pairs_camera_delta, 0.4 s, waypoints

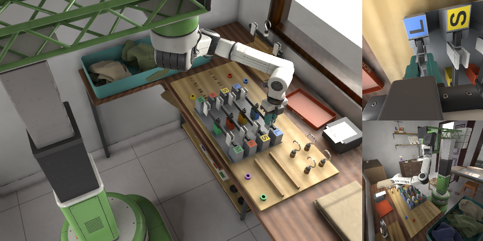R 377 -1 1492, 2 67 74, -90 34 -28, 18. Base. Camera 1223, -2 -66 -75

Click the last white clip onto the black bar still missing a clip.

position x=+0 y=+1 z=+1 rotation rx=+0.0 ry=+0.2 rz=-0.1 grip=+10 | base forward=+0 left=+0 turn_left=+0.0
